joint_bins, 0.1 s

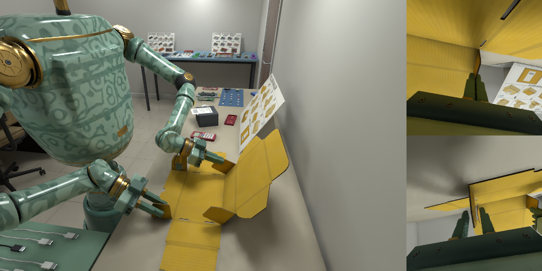R joints 22 54 -79 124 -12 -76 114, 373 -198 902, 85 9 -53, -11 99 0, 25. L joints 65 9 -112 88 35 -114 152, 508 46 926, 89 20 -42, -20 98 6, 2. Torso joints 425. Base. Camera 611 -590 1416, -22 83 -51, 97 25 -1

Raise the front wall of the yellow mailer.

129 128 126 127 126 127 130 57 133 130 132 128 139 139 116 0 128 128 128 128
